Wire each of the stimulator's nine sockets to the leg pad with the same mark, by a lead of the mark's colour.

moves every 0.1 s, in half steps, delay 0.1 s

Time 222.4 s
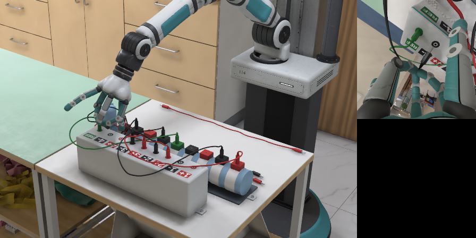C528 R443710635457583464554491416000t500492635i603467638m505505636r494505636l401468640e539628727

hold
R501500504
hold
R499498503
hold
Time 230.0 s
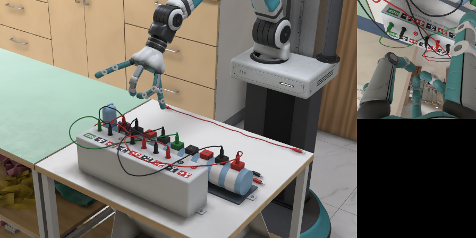C528 R475691641463581455532465412017t500483632i611464631m510513632r490514632l387463629e561607744

R625530539505526472500
R624540537505528472500i501500499
R622548538507528474500i501500499
R619550538506526477500
R618552536507528478500i502499498
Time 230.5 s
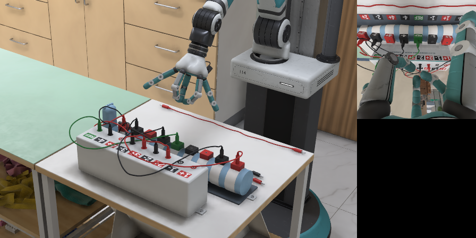C528 R509702651473590467500466406017t500483632i611464631m510513632r490514632l387463629e573601751

R621552537509528477500
R621552537509528477500
R619550538507528478500i501500499
R619550538508528480500
R618550536509530482500
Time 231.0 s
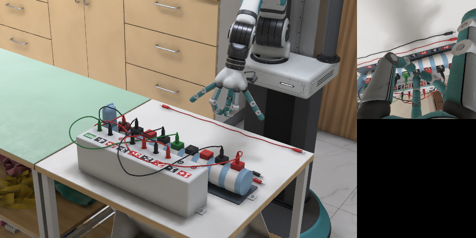C528 R543717661483596480469475408017t500483632i612464630m510513632r490514632l387463629e580599754

R618552536511530481500
R620552535511530481500i502499498
R621552537512530482500
R618552536512530485500
R610552534512528485500i501500499
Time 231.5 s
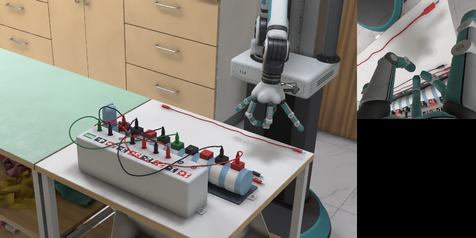C528 R576731671493600493441491420017t500483632i613463629m510513632r490514632l387463629e586600750

R598550528510524486500
R569542521508516490500
R539532512506510494500
R516518506
R504508502
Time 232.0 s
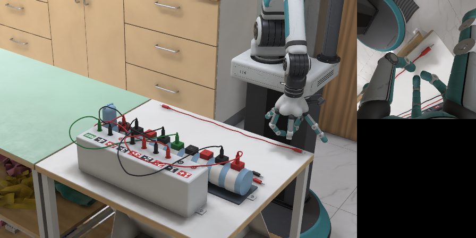C528 R592742676500600500429500429017t500483632i613464629m510513632r490514632l387463629e589602743

R498504501
R498502501
hold
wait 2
R499512503500498500500
R498524501500496500500
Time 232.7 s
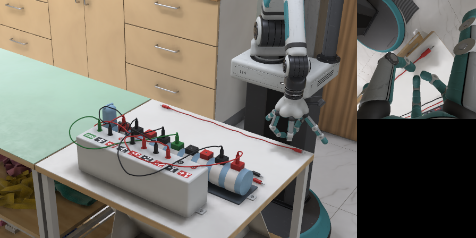C528 R592743676500600500430500429017t500483632i613464629m510513632r490514632l387463629e589603741

R500530500
R500528500499498498500
R499528503
R498526504
R498520501498500501500
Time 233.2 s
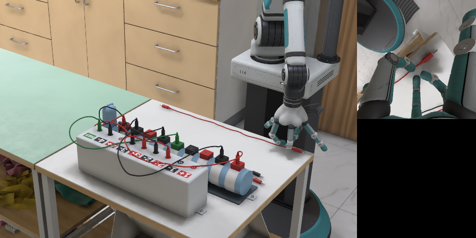C528 R592751676501600500431501427017t500483632i613464629m510513632r490514632l387463629e589606735

R499514503
R499508503
hold
hold
Rt500502500m499499500r501499500
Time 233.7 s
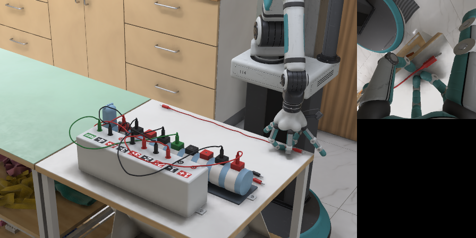C528 R592754675500600500431500427017t500483632i613464629m510513632r490514632l387463629e589607733

Rt500505500m497496500r503496500
hold
Rt500505500m497496500r503496500
Rt500505500m497496500r503496500
Rt500505500m497496500r503496500
Rt500505500m496496500r503496500
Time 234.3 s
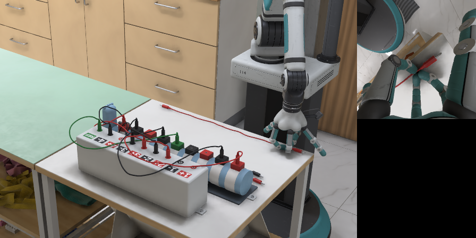C528 R592754675500600500431500427005t500490633i613464629m507508633r493509633l387463629e589607733

Rt500505500m496495501r504495501
Rt500506499m495495501r505494501
Rt500501499m495494500
Rt500503498m497498498r504497498
Rt500506495i498500501m495496496r505496496l501500501
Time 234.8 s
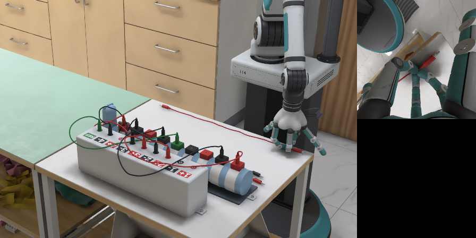C528 R592753675500600499431500427000t500491636i613464629m505505637r494505637l387463629e589607734

Rt500509493i495501504m494495494r506495494l505502504
Rt500510493i494502505m494494494r507494494l506502505
Rt500509493i494502505l506502505
R501496504i494502505l506502505
R501488504i494502505l506502505
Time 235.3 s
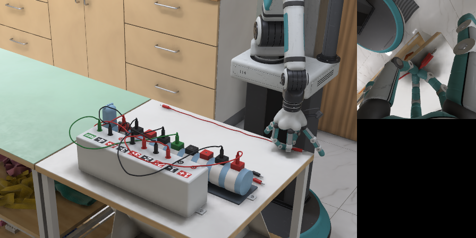C528 R592753675500600500431500427000t500493635i607465634m505505636r494505636l393465634e589607734

R498476504i494502504l506502504
R493464507i494502504l506502504
R486456512i494502504l506502504
R483454514i493502504l507502504
R490470509i493502504l507502504
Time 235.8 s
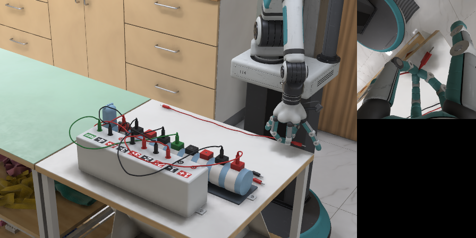C528 R590745677500600500431500427000t500493635i598468640m505505636r494505636l401468640e588603743

Ri493502504l507502504
R498498501i494502503l505502503
Rl504501502
hold
hold
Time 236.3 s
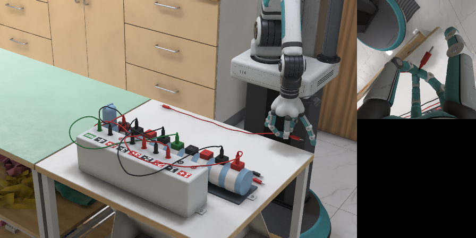C528 R589743678500600500431500427000t500493635i589471645m505505636r494505636l410471645e588602744

hold
hold
R498500501
hold
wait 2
R498478501r506494494
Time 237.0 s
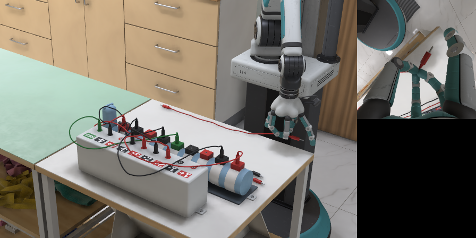C528 R589743677500600500431500427000t500493635i589471645m505505636r494505636l410471645e588602744

R496454501500498500500t500507494m495495495
R479428497497492502500r506495495
R458408495493486504500t500506495i502500499m495495496r505495495l499500500
R434398489492478506500i503499499l497499499
R418400485490470507500i505499498m495496496l496499498
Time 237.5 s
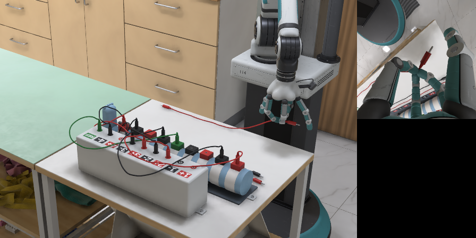C528 R580723675498600495440495420000t500493635i590471644m505505636r494505636l409470644e586598759

R407408483487468509500i505498498l496499498
R401418482486466512500i504499498r505496496l496499498
R391434482487464516500i503499498l496499498
R381454481485460517500i503499498l497499498
R374468481486458519500l497499498
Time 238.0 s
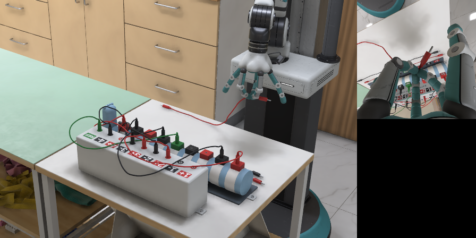C528 R552703670491598480471479407000t500493635i596469642m505505636r494505636l404469642e586597769

R371476483486458522500t500505496
R368478483487458523500i502499499
R368478483488458525500
R368480483487458528500l499500499
R368480480487458528500
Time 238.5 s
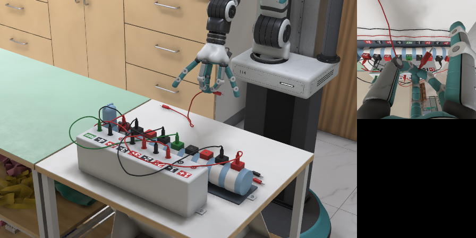C528 R516696664483591463516466407000t500492635i599468640m505505636r494505636l402468640e580598764

R370478475488460529500i500500499
R372480471490462531500i501500499m496496497
R375484468491464533500i500500499
R382492468491466533500
R407522473492472527500
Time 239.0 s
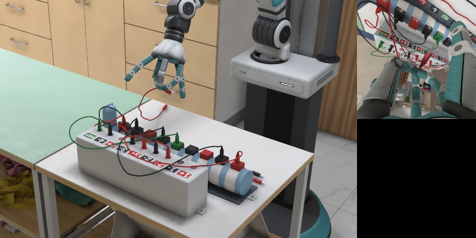C528 R481691656475582448557469424000t500492635i599468639m505505636r494505636l401468640e565602754

R434556481495482518500
R466590489497492509500
R491606497
R501590502
R504558502
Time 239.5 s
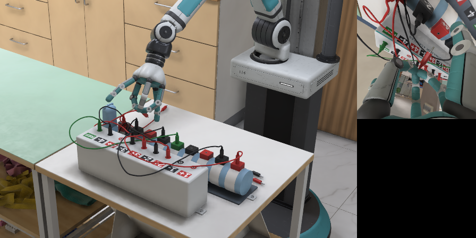C528 R471713652473578444565472430000t500492635i599468639m505505636r494505636l401468640e553609745

R504532502
R503512501
R501504502
hold
hold
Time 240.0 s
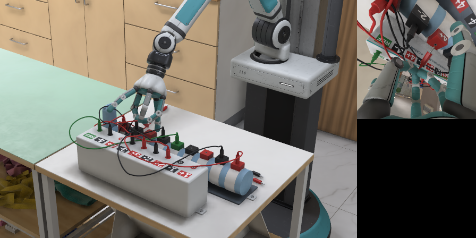C528 R472718652472578444565472429000t500492635i599468639m505505636r494505636l401468640e552610743

hold
hold
R504506499501494504500
R509512496502492506500
R507512493501496504500
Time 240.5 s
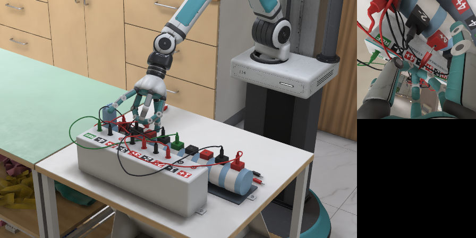C528 R473719652472578443568474431000t500492635i599468639m505505636r494505636l401468640e552611743

R504508492501498502500
R502506492
R500504493
R499504496
R502504499
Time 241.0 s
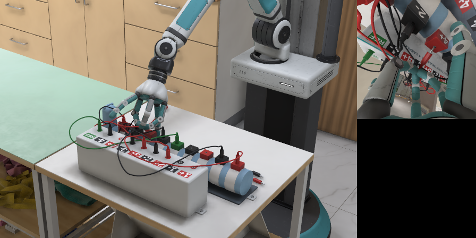C528 R473721649472578444569475432000t500492635i599468639m505505636r494505636l401468640e551612741

R502504503
R503504508
R502498511
R505492514502500499500
R508488516507500496500
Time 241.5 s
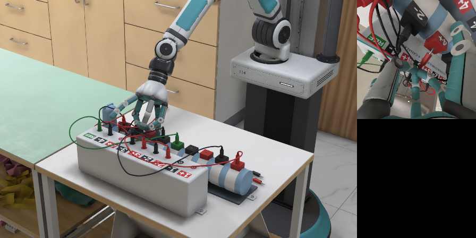C528 R473721651472578444569475432000t500492635i599468639m505505636r494505636l401468640e551611742

R510488518514500493500
R509490520519500489500
R510492525520500491500
R510496525520500491500
R508500523519500489500
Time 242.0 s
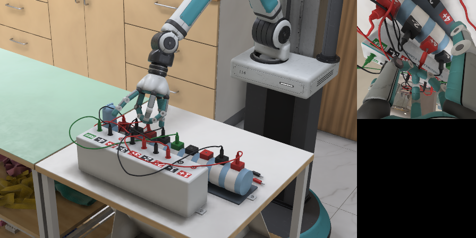C528 R476719656478588457567481429000t500492635i599468639m505505636r494505636l401468640e553610742

R506502516513500494500
hold
hold
hold
R503514505
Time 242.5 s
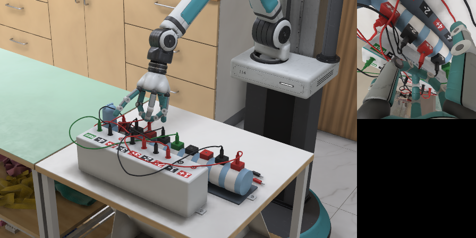C528 R477719657481590462567484428000t500492635i599468639m505505636r494505636l401468640e553610742

R503524505t500507494m495495495r506495494
R503530505t500509492i498501502m493493493r507493492l503501502
R503532505t500510492i497501502l504501503
R502534503i496501503l505501503
R501536504t500509493i494502503r508492493l506502503
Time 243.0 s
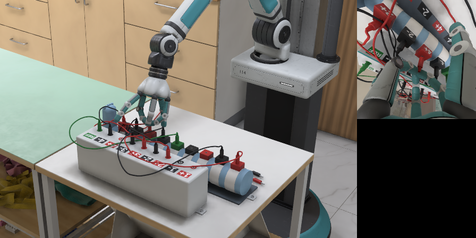C528 R477724657480590461567484428000t500494633i597469641m504505635r494506635l404469642e551612741

R502538506i494502503l505502503
R503542505i494502503l505501502
R503538505
hold
hold
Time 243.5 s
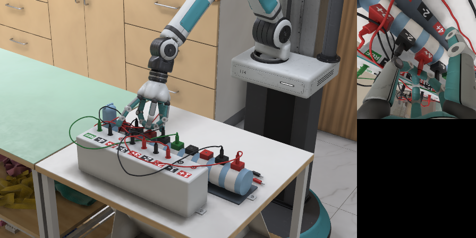C528 R477726657480590461567484428000t500494632i589471645m504505633r494506634l411471645e550613740

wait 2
R504522507t500514489i503499499m491488490r511487489l496499499
R504510507t500517485i504499498m489485486r513485485l495499498
R503500505t500511490i508497496m493491491r509490489l491498496
R502490503t500498496i513496492m501502496r501501495l487496492
R502484503t500489500i513496492m506509499r496508498l485495490
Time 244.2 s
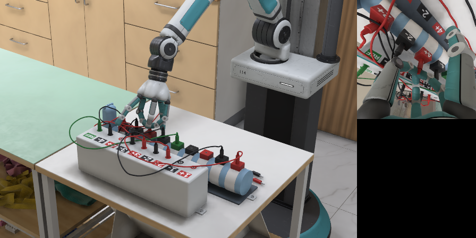C528 R477725658481590462567484428000t500494633i595469642m504505634r494506635l404469642e551612741

R502480503t500487500i512496491m507510499r495510498l488496491
R501482504t500488502i511496491m506510500r494510500l491497492
R499486503t500495501m503505501r497505501
R499486503t500499501m501501501r499501501
R501480502t500501500l498499498
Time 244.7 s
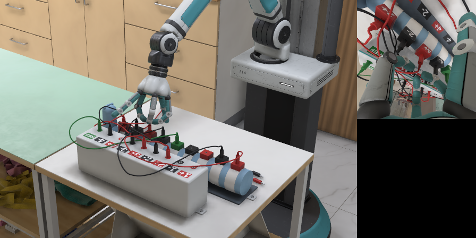C528 R477721658481590462567484427023t500480633i612463630m512516632r488516632l392465633e553611742

R501470502t500501500m499499500l495498496
R501460502t500502500m499499500r501498500
R501456504t500502499m499499499r501498499
R501458509502500499500t500505497i497501502m497496497r503496497l500501500
R502458528503498498500t500501500i500500499m499499500r501499500l499500499
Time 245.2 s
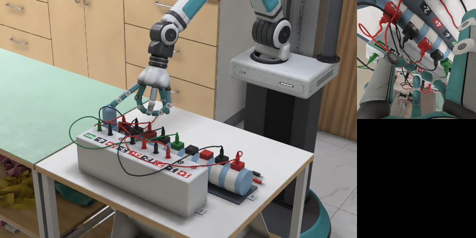C528 R477712658481590462567484427019t500482632i613463629m511515633r489514633l388463630e556608745

R505456550506496498500i501500499
R507474582512494497500
R508496605517492496500
R507508618518490495500
R511516623518490495500
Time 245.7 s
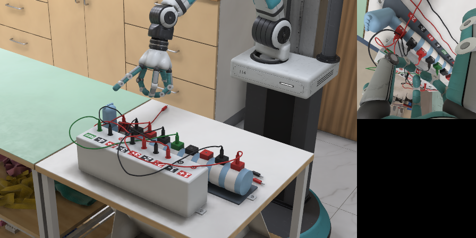C528 R479705678485594470570489430017t500483633i613463629m510513633r490513633l388464629e561603755

R511526623520490494500
R509534621520490494500
R509542617518490495500
R509550614517490493500
R509554614517490493500
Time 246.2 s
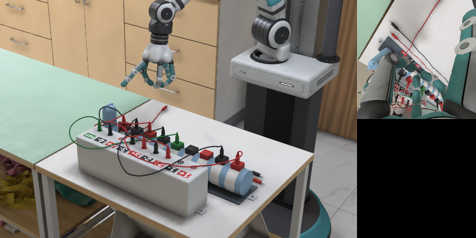C528 R482714711492599485576496436017t500483633i613463629m510513633r490513633l387464629e564601763

R508556613517490493500
R509554603516492494500
R508552586514494495500
R506542559509496496500
R503530534506496498500
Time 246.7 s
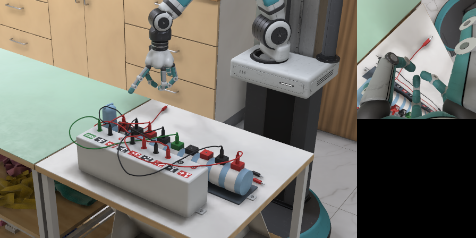C528 R484729738499600498581499441017t500483633i613463629m510513633r490513633l387464629e559602765

R500518514
R501508504
R501504502
hold
hold
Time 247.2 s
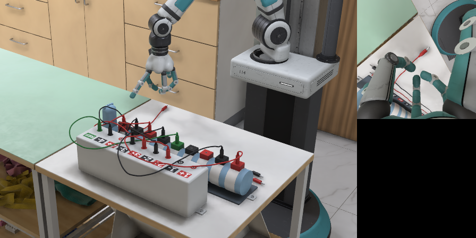C528 R485733741499600500582500443017t500483633i613463629m510513633r490513633l387464629e557603765

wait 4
R503498501
hold
hold
hold
R502516496
R502534492502498499500
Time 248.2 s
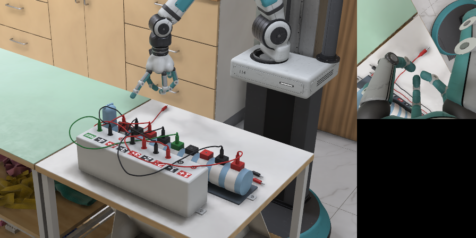C528 R485733741499600500582500443017t500483633i613463629m510513633r490513633l387464629e556603765

R501552487
R502560484500496500500
R502554489
R503542493
R502532499
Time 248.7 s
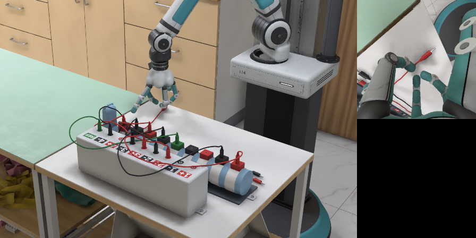C528 R485748737500600500583500445017t500483633i613463629m510513633r490513633l387464629e547608760

R501528502
R501520502
R501514502
R501506502
R501502502
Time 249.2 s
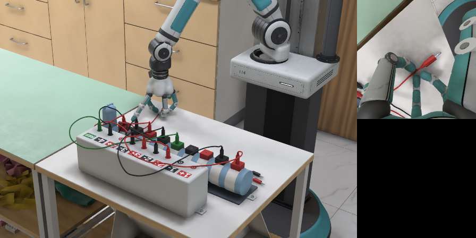C528 R485754737500600500583500444017t500483633i613463629m510513633r490513633l387464629e543610759

hold
Rt500504500m498497500r502497500
Rt500505500m497496500r503496500
Rt500505500r503496500
R501500502t500505500m497496500r503496500
Rt500505500m497496500r503496500
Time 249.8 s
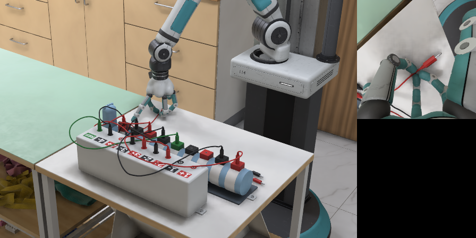C528 R485754737500600500583500444008t500488633i613463629m507510633r493510633l387464629e543610758

Rt500505500m497496500r503496500
Rt500505500m496496500r504496500
Rt500506499m495495501r505495501
Rt500504499m495494501r505495501
Rt500502498m498498498r503498498
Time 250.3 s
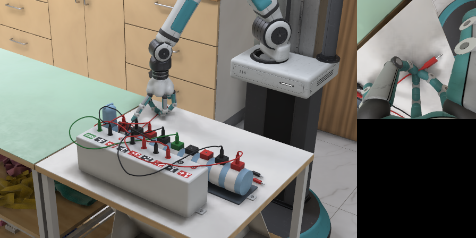C528 R485754737500600500583500444001t500493635i613463629m506507635r494506635l387464629e543610759

Rt500506496i498501502m496496496r504496496l501500501
Rt500508493i494502505m495495494r506495494l505502505
Rt500509493m494493494r506494494l506502505
Ri494502505l506502505
R500500500i494502505l506502505
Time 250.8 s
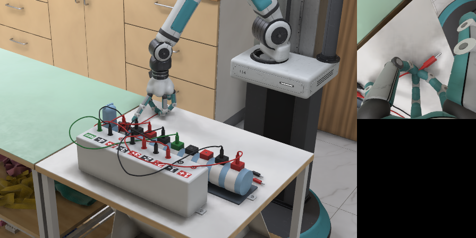C528 R485754737500600500583500445000t500493634i608465633m506506635r494505635l392465634e543610759

R500492500i494502505l506502505
R500480500i494502504r506494495l506502505
R498468497i494502504l506502504
R496460491i494502504
R494454484i493502504l502500501
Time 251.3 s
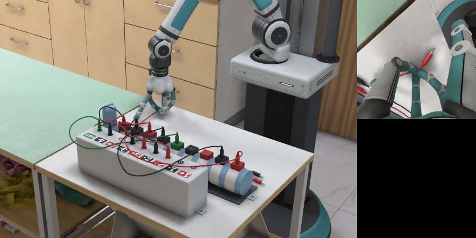C528 R485749736500600500583500444000t500493635i600468639m505506635r494505635l400468640e547608760

R493460486i493502504l504501502
R498480494i493502504l505501503
Ri494502503
R501500502499500498500l504501502
hold
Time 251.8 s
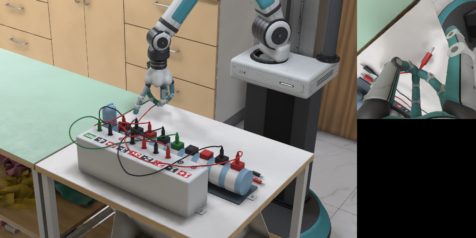C528 R484743734500600500583500445000t500493635i590471645m505506635r494505635l406469643e549607760

R499498503500500500500
Rl502501501
R499488498t500508494m495494495r506495495l502501501
R497472495t500507495m495495495r505495496
R484448484497500502500i501500500r505496496
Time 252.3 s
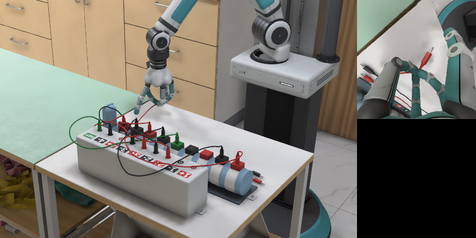C528 R483741734500600500583500445000t500493635i589471645m505506635r494505635l409470644e550606760

R467422469493500504500t500506495i503499499l499500499
R453406452493502507500i504499498m496496496r505496496l498499498
R443402440491502508500i504499498l496499498
R436400434488500508500i504499497l495499498
R434402434488500508500i504499498l496499498
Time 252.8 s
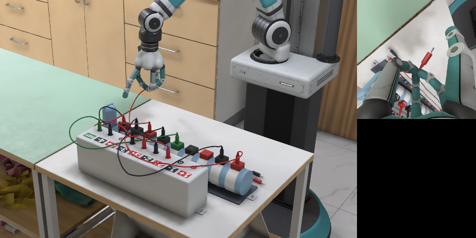C528 R471719721494600494583501444000t500493635i593470643m505506635r494505635l407470643e555604760

R435402435488502508500t500506496i504499498r505496497l497499498
R436402434487502509500i503499498l498499498
R439402430488502511500i502499499l498499498
R442402428488502511500l498499499
R450412423487500509500
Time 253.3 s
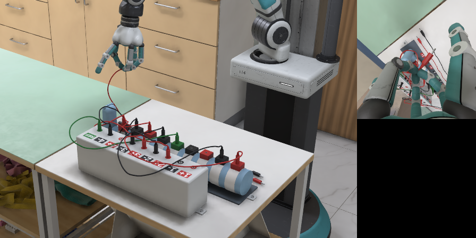C528 R453692702486598483582502442000t500493635i598468641m505506636r494505636l403468640e550607756

R461432410487500509500i501500499
R477464397486502512500
R498496383485502513500
R515516376485502513500l499500500
R528524373483502514500
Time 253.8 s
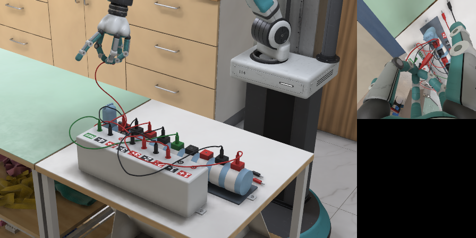C528 R446681673477593472581502441000t500493635i599468640m505506636r494505636l401468640e545613746

R533528374482502512500
R533530374482502512500l499500499
R531534378483500511500l498499498
R528542387485500510500
R521558413487502509500l501500500
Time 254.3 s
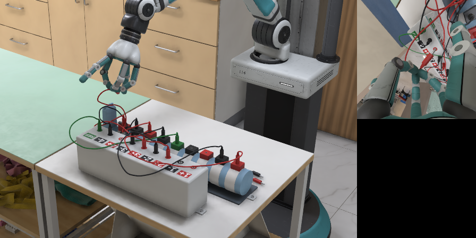C528 R454689638467585459580502440000t500493635i599468639m505506636r494505636l399467639e546619733

R515582447490500507500
R508584476
R501566494
R499542503
R501520504
